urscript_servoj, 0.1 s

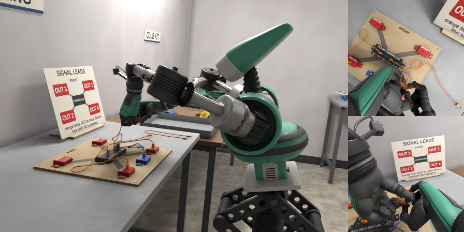R joints 124 38 -104 127 -140 69 -36, 536 22 122, 39 60 -70, 89 -44 12, 3, tips 18 34 106, 20 57 108, 7 45 63, -10 43 56, -22 42 51. L joints 130 34 -103 94 114 -78 127, 530 17 127, -14 -71 -68, -34 -61 71, 12, tips 17 -28 107, 17 -66 108, 6 -43 74, -10 -40 66, -21 -39 60. Torso joints 159. Base. Camera 46 1324 419, 24 -95 -19, -96 -26 8
servoj([2.1724, 0.6670, -1.8111, 2.2182, -2.4352, 1.2077, -0.6312]) # right
rq_move(248) # right
set_thumb([0.018, 0.034, 0.106]) # right
set_index([0.020, 0.057, 0.108]) # right
set_middle([0.007, 0.045, 0.063]) # right
set_ring([-0.010, 0.043, 0.056]) # right
set_little([-0.022, 0.042, 0.051]) # right
servoj([2.2755, 0.5931, -1.7957, 1.6468, 1.9849, -1.3657, 2.2202]) # left
rq_move(224) # left
set_thumb([0.017, -0.028, 0.107]) # left
set_index([0.017, -0.066, 0.108]) # left
set_middle([0.006, -0.043, 0.074]) # left
set_ring([-0.010, -0.040, 0.066]) # left
set_little([-0.021, -0.039, 0.060]) # left
set_torso([0.159])
set_base([0.000, 0.000, 0.0000])

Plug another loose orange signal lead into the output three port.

rq_move(255) # right
set_thumb([0.020, 0.042, 0.102]) # right
set_index([0.020, 0.049, 0.104]) # right
set_middle([0.007, 0.045, 0.064]) # right
servoj([2.2753, 0.5922, -1.7956, 1.6495, 1.9843, -1.3645, 2.2233]) # left
rq_move(240) # left
set_thumb([0.017, -0.032, 0.107]) # left
set_index([0.018, -0.061, 0.108]) # left
set_little([-0.021, -0.039, 0.059]) # left
set_base([0.000, 0.000, 0.0001])
